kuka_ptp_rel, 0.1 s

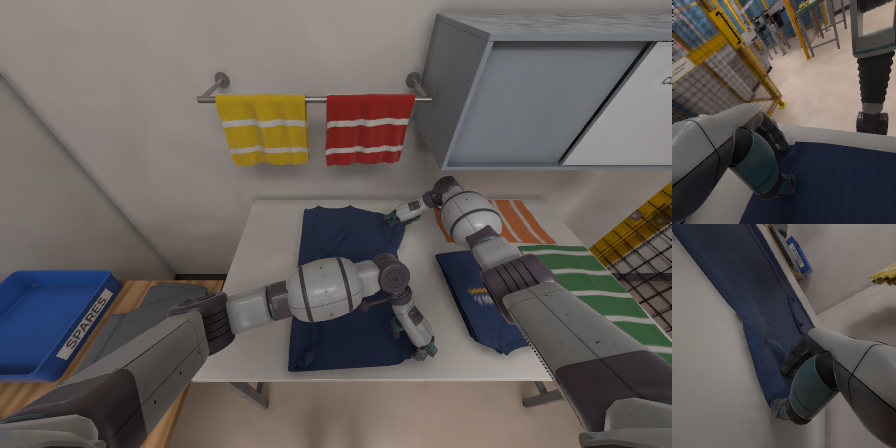R joints 56 23 -29 40 81 -75 -117, 832 -270 22, 35 11 -93, -17 98 5, 45, tips 20 25 153, 29 90 155, 6 90 154. L joints 49 13 -77 97 75 -74 -62, 350 -205 21, -1 -1 -100, 70 71 -2, 46, tips 21 -25 153, 30 -91 154, 6 -91 154. Torso joints 563. Base. Head 0 46. Camera 115 0 764, 69 0 -72, 0 -100 0

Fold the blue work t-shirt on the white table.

R: PTP_REL {A1 -0.08, A2 0.01, A3 0.01, A4 0.18, A5 -0.01, A6 0.02, A7 0.11}
R: GRIP(35.5)
R: SET_middle({middle_x 0.0, middle_y -1.1, middle_z 0.0})
L: GRIP(38.0)
L: SET_thumb({thumb_x 0.0, thumb_y -0.9, thumb_z 0.2})
L: SET_middle({middle_x 0.0, middle_y 1.0, middle_z 0.0})
